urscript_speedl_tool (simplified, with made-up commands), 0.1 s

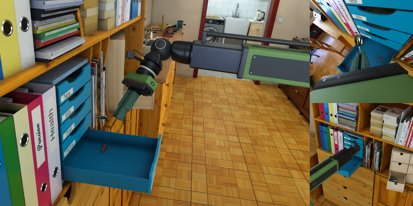R -80 377 764, -46 71 -53, -64 15 75, 6. Camera 1461, 3 39 92, 100 -8 0

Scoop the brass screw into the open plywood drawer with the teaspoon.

speedl(in_tool([-0.132, 0.118, -0.141, 0.09, -0.07, -0.17]), a=5)
rq_move(248)
